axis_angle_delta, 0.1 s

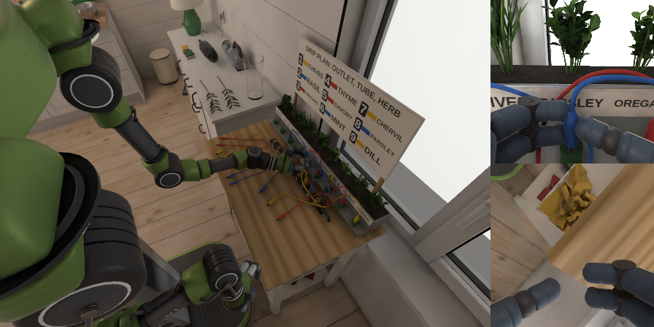R 271 -211 841, 44 22 -87, 52 73 45, 18, tips 0 -18 129, 12 17 130, -12 17 131. L 679 149 835, 99 -1 -11, -2 -100 -8, 4, tips 0 11 126, 12 -11 130, -12 -11 130. Base. Camera 243 -390 1608, 18 62 -77, 92 -38 -9

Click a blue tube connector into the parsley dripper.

right position: 0.0 0.0 0.0; thumb: 0.0 0.0 0.0; index: 0.0 0.0 0.0; middle: 0.0 -0.1 0.0
left position: 0.9 0.0 0.1; rotation: 0.56 0.76 0.33 0.1; gripper: 0.0; thumb: 0.0 -1.4 -1.0; index: 0.0 1.3 -0.8; middle: 0.0 1.3 -0.8
base: 0.0 0.0 0.0
